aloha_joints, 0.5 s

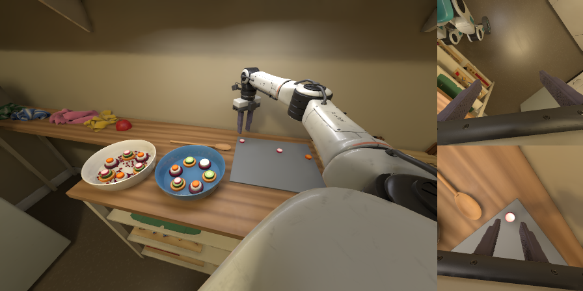R joints 93 55 -93 36 -88 91 -7, 520 -600 938, 0 0 -100, -20 -98 -1, 42. L joints 13 136 4 92 137 -105 4, 304 447 1235, 0 0 -100, 0 100 0, 128. Torso joints 356. Base. Head -43 38. Camera 133 -59 1338, 58 -54 -61, -68 -73 0
[0.234, 2.377, 0.068, 1.604, 2.396, -1.826, 0.076, 1.00, 1.628, 0.964, -1.630, 0.632, -1.537, 1.590, -0.126, 0.33, 0.356, 0.000, 0.000, 0.000, -0.752, 0.660]

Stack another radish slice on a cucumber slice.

[0.235, 2.376, 0.067, 1.604, 2.396, -1.826, 0.075, 1.00, 1.549, 0.967, -1.627, 0.649, -1.526, 1.512, -0.113, 0.33, 0.356, 0.000, 0.000, 0.000, -0.750, 0.660]
